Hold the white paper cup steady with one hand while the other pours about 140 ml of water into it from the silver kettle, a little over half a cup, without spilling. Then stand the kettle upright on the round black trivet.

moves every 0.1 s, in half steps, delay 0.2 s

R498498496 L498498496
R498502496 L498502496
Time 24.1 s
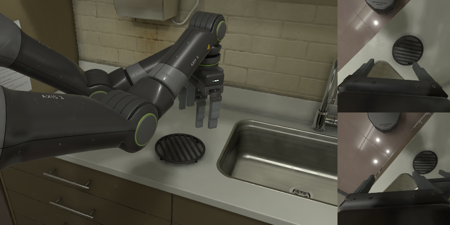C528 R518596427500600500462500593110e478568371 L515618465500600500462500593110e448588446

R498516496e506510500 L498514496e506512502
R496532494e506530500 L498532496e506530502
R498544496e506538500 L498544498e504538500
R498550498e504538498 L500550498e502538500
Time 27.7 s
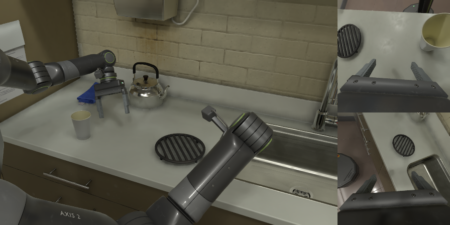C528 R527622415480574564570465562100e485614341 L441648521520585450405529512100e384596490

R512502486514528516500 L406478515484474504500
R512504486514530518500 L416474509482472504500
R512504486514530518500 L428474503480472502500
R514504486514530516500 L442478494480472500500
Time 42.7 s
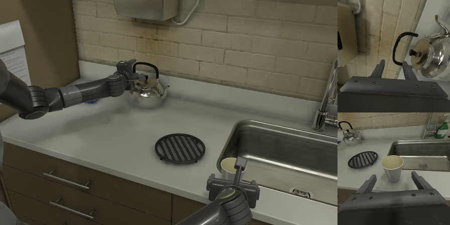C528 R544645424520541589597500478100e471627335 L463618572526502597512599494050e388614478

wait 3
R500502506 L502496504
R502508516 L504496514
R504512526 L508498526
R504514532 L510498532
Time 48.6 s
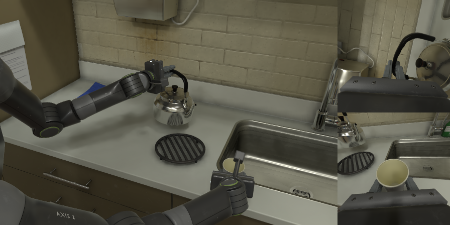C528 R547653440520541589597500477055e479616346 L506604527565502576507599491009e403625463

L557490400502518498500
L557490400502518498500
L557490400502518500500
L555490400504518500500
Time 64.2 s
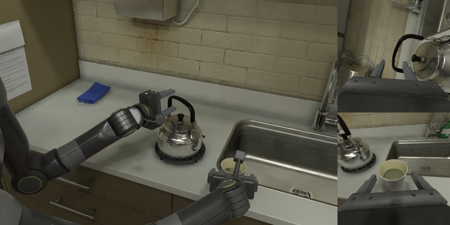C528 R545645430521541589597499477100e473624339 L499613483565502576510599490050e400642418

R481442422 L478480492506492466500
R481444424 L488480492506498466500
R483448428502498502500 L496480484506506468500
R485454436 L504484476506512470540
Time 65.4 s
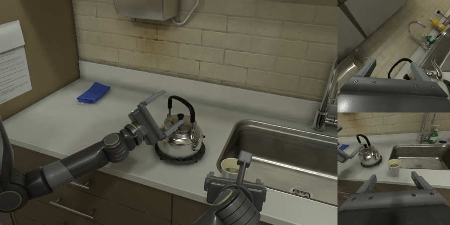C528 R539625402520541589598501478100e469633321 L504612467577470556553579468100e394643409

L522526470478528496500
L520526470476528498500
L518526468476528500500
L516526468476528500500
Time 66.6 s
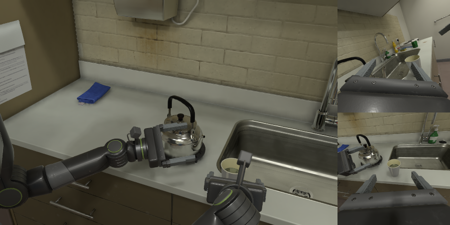C528 R539625402520541589598500478100e469633321 L517630444599493509511539408100e394643412

L522524462474520516500
L524524462476516520500
L530524466478510524500
L536524474480506526500
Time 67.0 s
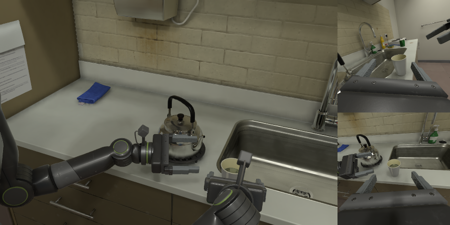C528 R539625402520541589598500478100e469633321 L522635437600504497496523403100e399642413

L538520482480498528500
L536516492482490530500
L528512500486486526500
L520508504490484522500
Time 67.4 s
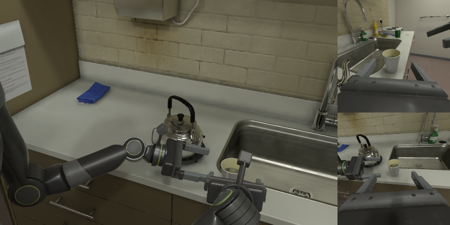C528 R539625402520541589598501478100e469633321 L530640433597525496494507400100e409640411

L514504506492486516500
L508500506494490508500
L502500504498494504500
hold
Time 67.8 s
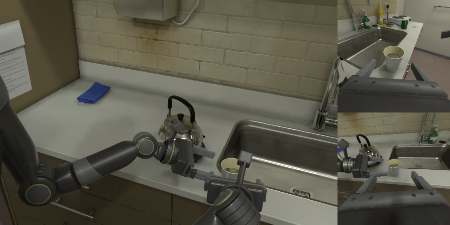C528 R539625402520541589598501478100e469633321 L534642434593536503503500400100e415638410

hold
hold
hold
hold
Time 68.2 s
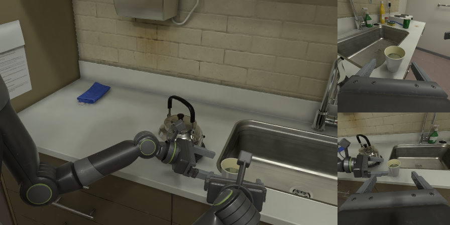C528 R539625402520541589598501478100e469633321 L534642434593537504504500400100e415638410

R498500502 L496500500
hold
hold
hold
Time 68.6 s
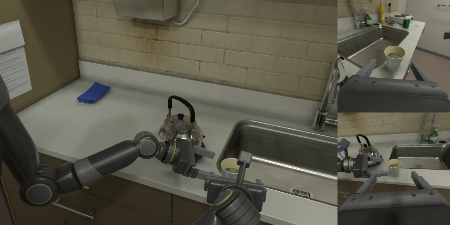C528 R539625402520541589598501478100e469633321 L534642435593537504504500400100e415638410

L508502500
L518506500500502500500
L528508498
L536512498
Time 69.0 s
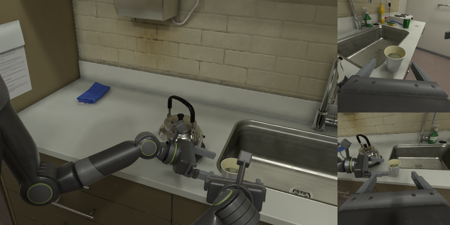C528 R539625402520541589598500478100e469633321 L536643435593537503504500400100e416638411

L538514498
L538512500500500500478
L536512500
L534512500
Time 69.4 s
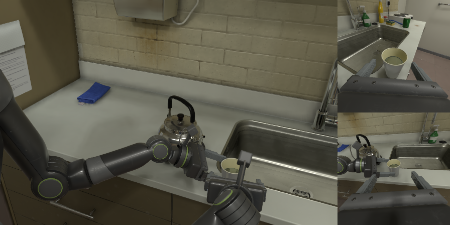C528 R539625402520541589598501478100e469633321 L545646434593537503503500400100e423635414

L526510500
L516506500
L506500500
hold
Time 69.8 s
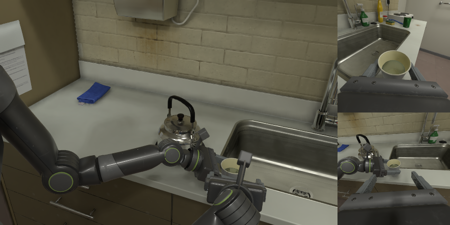C528 R539625402520541589598501478100e469633321 L551649435593537503503500400078e429632416

hold
L498498498500500500478
hold
hold
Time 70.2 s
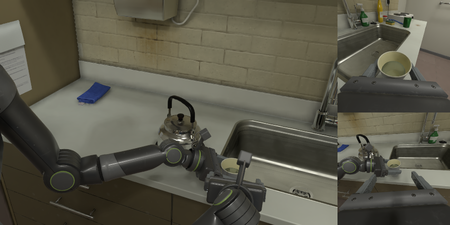C528 R539625402520541589598501478100e469633321 L552649435593537503503500400078e429632416

hold
hold
hold
L496490500
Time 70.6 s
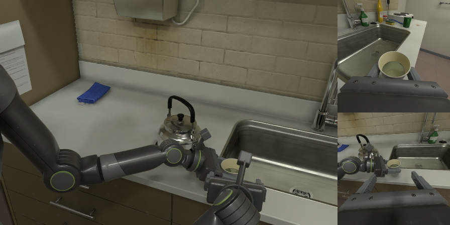C528 R539625402520541589598501478100e469633321 L552649434593537503503500400061e429632416

L496476500
L498464500
L498462498
L498472498
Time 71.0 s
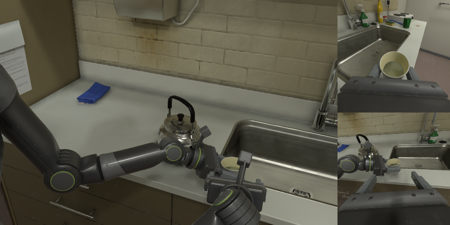C528 R539625402520541589598501478100e469633321 L552645435593538503503500400058e429632416

L498486500
hold
L498496500
hold
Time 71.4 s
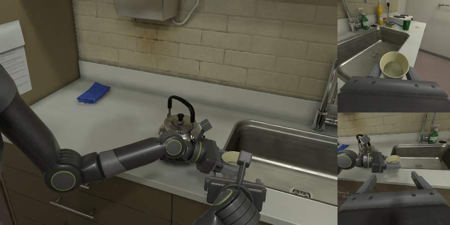C528 R539625402520541589598501478100e469633321 L552642435593538503503500400058e430632416

hold
L484494496500502500500
L470488494500504500500
L454484492500506500500
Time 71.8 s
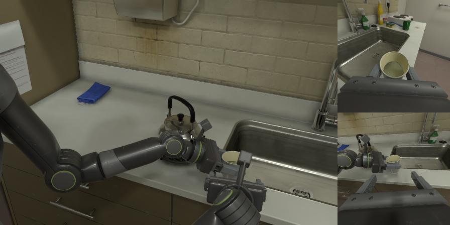C528 R539625402520541589598501478100e469633321 L551641434593538503503500400058e429632415

L440480493500508498500
L424480495500510498500
L412480501500512500500
L402484513500516500500
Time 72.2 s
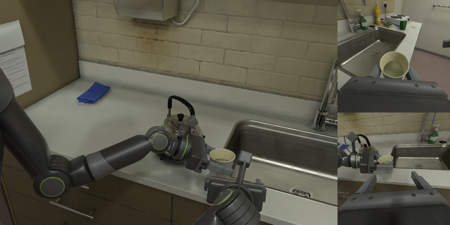C528 R539625402520540589598501478100e469633321 L538638433593537497497500400058e419637413

L396492523500520500500
L394500533500522500500
L396504539500524500500
L398508545500524500500
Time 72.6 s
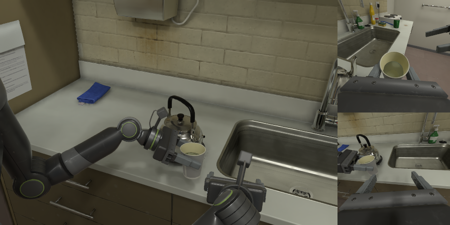C528 R539625402520541589598501478100e469633321 L516636437591537485483500401058e401641423

L400510547500522500500
L402508549500522500500
L404506551500522498500
L404506553500520498500
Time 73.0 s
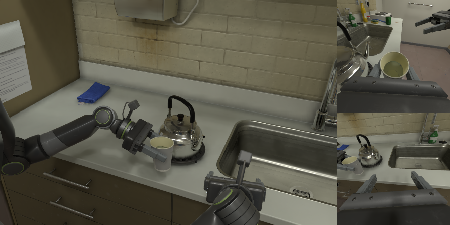C528 R539625402520541589598500478100e469633321 L494638447587538469466500406058e378636445

L404506553500520500500
L404506551500520500500
L406504551500520500500
L408504553500520500500
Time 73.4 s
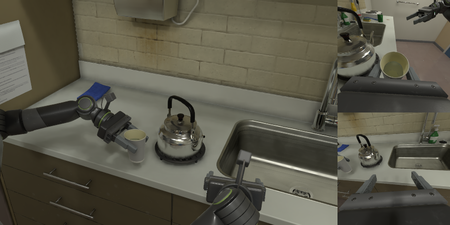C528 R539625403520541589598500478100e469633321 L473640460581537456452500412058e357621464

L410504555500518500500
L412504555498518498500
L414504551500518498500
L424508543500516500500
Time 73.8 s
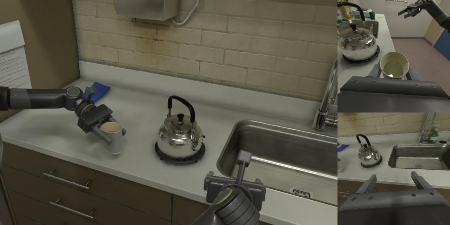C528 R539625402520541589598500478100e469632321 L453641473574537444440500420058e346604474

L436512535500512500500
L456518524500508500500
L472524512500506500500
L488524502
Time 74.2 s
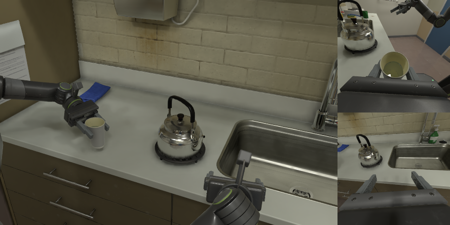C528 R539625402520541589598500478100e469632321 L439645482569537438433500426058e344598477

L496522498500502500540
L498512496500500500540
L498502496500500500540
L498500498500500500540
